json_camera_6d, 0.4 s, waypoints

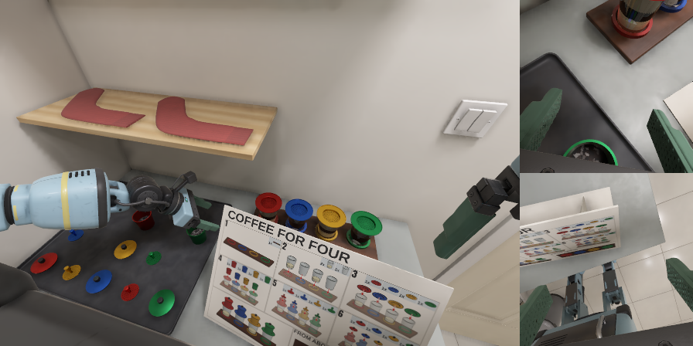R 254 92 209, 0 76 64, 92 25 -30, 110. L -153 132 652, 60 40 69, 41 59 -69, 83. Base. Head 15 40. Camera 618, 0 -77 -64
{"right": {"position": [0.254, 0.092, 0.209], "rotation": [0.393, -0.593, 0.703, 0.920, 0.252, -0.302], "gripper": 0.110}, "left": {"position": [-0.153, 0.132, 0.652], "rotation": [0.692, -0.697, -0.188, 0.408, 0.592, -0.695], "gripper": 0.083}, "base": [0.000, 0.000, 0.000], "head": [0.262, 0.698]}

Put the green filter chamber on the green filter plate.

{"right": {"position": [0.254, 0.092, 0.209], "rotation": [0.393, -0.593, 0.703, 0.920, 0.252, -0.302], "gripper": 0.110}, "left": {"position": [-0.197, 0.144, 0.644], "rotation": [0.669, -0.734, -0.118, 0.502, 0.563, -0.656], "gripper": 0.083}, "base": [0.000, 0.000, 0.000], "head": [0.259, 0.698]}
